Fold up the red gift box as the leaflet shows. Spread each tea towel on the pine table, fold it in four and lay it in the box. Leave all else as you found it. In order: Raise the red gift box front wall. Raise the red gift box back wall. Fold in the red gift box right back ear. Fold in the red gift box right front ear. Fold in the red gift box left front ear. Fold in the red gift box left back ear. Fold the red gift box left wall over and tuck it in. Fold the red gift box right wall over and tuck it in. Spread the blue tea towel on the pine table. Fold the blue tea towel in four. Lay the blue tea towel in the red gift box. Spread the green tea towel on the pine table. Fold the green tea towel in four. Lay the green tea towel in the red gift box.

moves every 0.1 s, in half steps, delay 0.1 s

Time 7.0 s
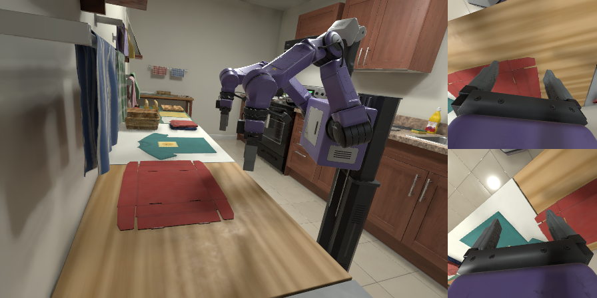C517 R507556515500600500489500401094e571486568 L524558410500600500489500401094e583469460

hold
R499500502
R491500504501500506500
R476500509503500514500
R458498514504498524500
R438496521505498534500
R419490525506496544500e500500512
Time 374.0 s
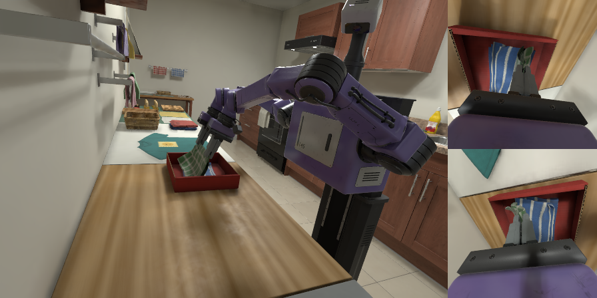C517 R483572490465593490589536526007e545518568 L495572452465593490411464474005e554496387

R533538511506500483500 L533538511504500482500e489524495
R531540510504500482500 L531540510506500483500e487528494
R529542511504500482500 L528542508506500483500e484530495
R527542510505500480500 L528544508504500482500e486530496
R525544509507500481500 L525544509505500480500
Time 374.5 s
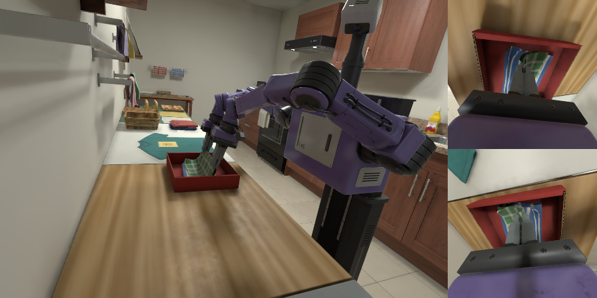C517 R490580492477597493593524527007e544519568 L501580454477597494407476473005e551501387

R524544507507500481500 L524544507505500480500
R522542506505500484500 L520540505506500483500
R517536506504500486500 L518536504504500486500
R512528503502500489500 L514528504504500490500
R508522502502500492500 L510522504502500492500
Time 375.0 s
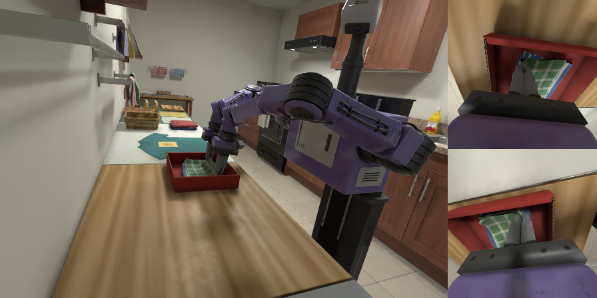C517 R494589493489599497595511528006e542517566 L506588455489599497405489472005e549507387

L504514500
hold
R502502501
hold
hold
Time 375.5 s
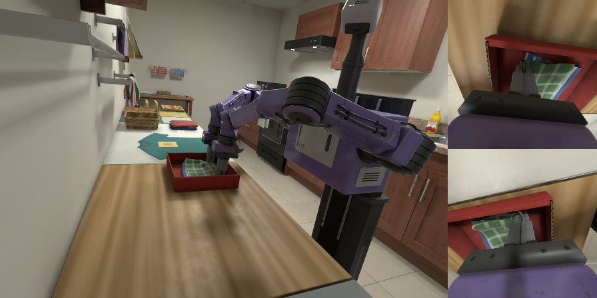C517 R495591493492600497596509528005e541517565 L507591455492600498404491472005e549508387

hold
R502500501501500498503 L502500501500500500504
R503500502501500498508 L504500500499500497509
R505500503502500497500 L506498501
R506498501500500496507 L508498502500500496506
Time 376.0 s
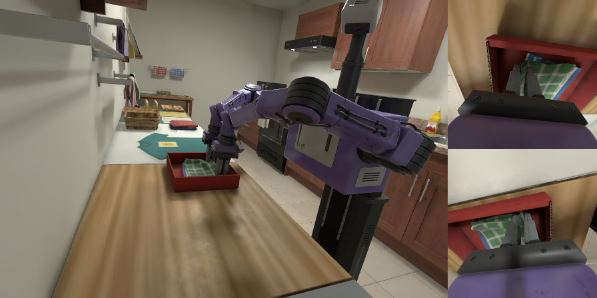C517 R495591494493600498596508528013e541517565 L507591456493600498404492472014e549508387

R506498501 L508498502
R508496502500500496500 L508498502503500495500
R510492504501500494500 L510492504502500492500
R512484503504500490500 L510484504504500490500
R508470502 L508470502
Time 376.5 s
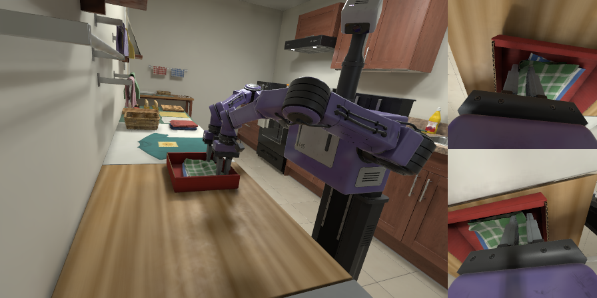C517 R497590494497600499596504528020e541516565 L509590456497600499404497472020e548508387

R503458499503500495505 L504458500501500494506
R498450499502500497500 L501450498e506484494
R497446498502500497507 L497446498499500497507e506486494
R494446501 L496446495501500498500
R492446502501500498505 L494446494501500498505
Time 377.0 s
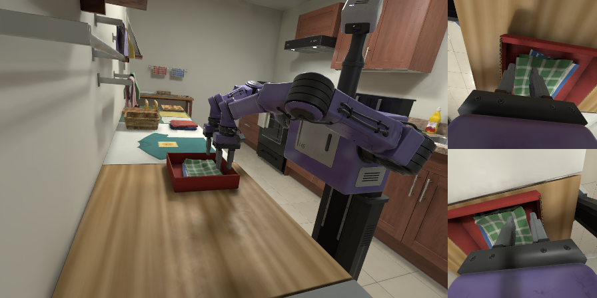C517 R497580494500600500596500528032e542512564 L509580456500600500404500472033e550505385

R491452504 L494452491
R491458504500500500503 L495456492
R493466503e502500501 L495466492
R493474503e499508502 L497474493
hold
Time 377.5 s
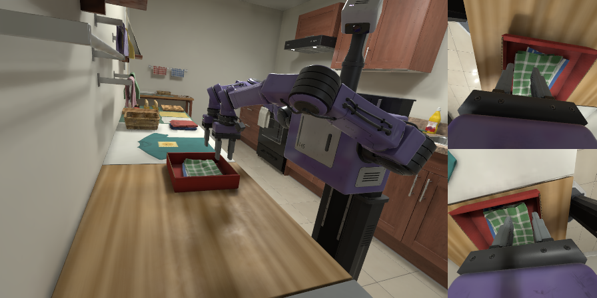C517 R496572495500600500596500528040e542511564 L508572455500600500404500472038e551501384

L499494497500500500503
hold
hold
hold
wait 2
R501488503500500500506 L502484492500500500505
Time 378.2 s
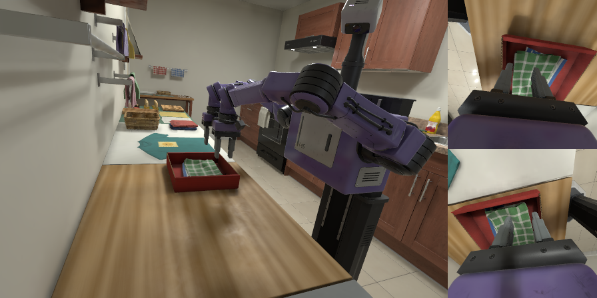C517 R495571495500600500596500528040e542511564 L508571454500600500404500472041e552501384

R500476504500500500512e502506504 L507466485500500500511
R498462511e506508506 L511450471
R496456514500500500506e505516508 L518444459500500500506
R495452520e505518508 L524444446500498500500
R493450526500498500506e507522511 L528444435500498500506
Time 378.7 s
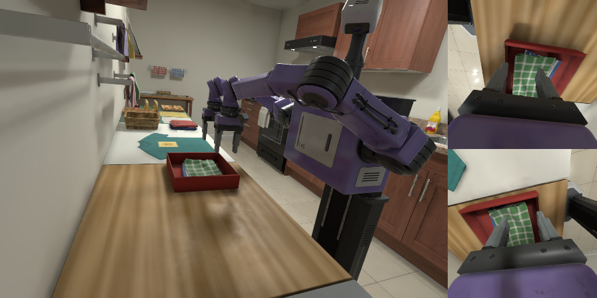C517 R495564497500600500596500528058e543513566 L510562448499600501404500472058e555496378

R492448535e510520511 L533448424
R491450541500498500506e512520512 L537452417498498499506
R489452548e512524512 L540458412
R488456554501498498506e512524512 L542462409498498499506
R487460555 L543466407
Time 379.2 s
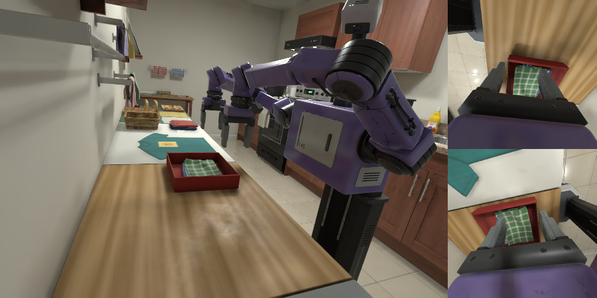C517 R493554506500600499596500530076e546518568 L517552432499600500404499470076e564490362

R488464558501498498506 L543468407499498497506e558494418
R488466558 L542472409e557498422
R489472556502498501506 L540476412499498497506e557502427
R488476554 L537480417e557504434
R487480551502498501506 L536484423498498499506e556506443
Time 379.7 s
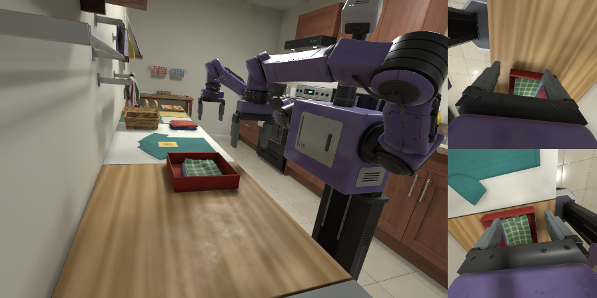C517 R490548518500600499595500531088e548522570 L526547414500600501405500469088e576489346

R489482545 L530486432e551508452
R491486537 L527490441
R494492525 L519494462
L510496480
hold
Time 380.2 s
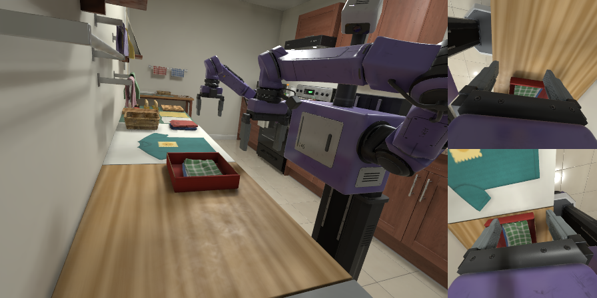C517 R489545524500600500595500531094e549524571 L531545403499600500405500469094e584491338

R501500503
hold
hold
hold
hold
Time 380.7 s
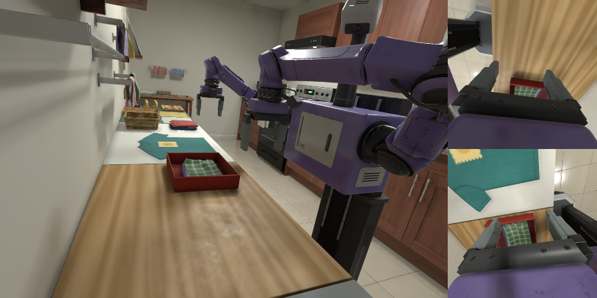C517 R489545525500600500595500531094e550524571 L531545403500600500405500469094e584490338

hold
hold
hold
hold
hold
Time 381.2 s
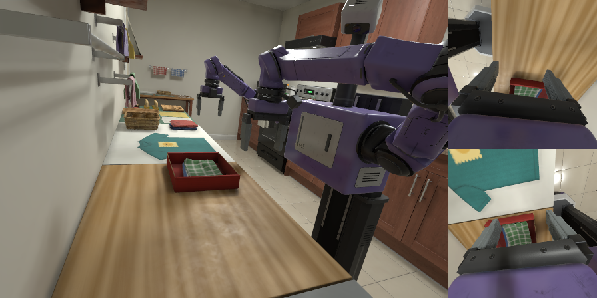C517 R489545525500600500595500531094e550524571 L531545403500600500405500469094e584490338

done
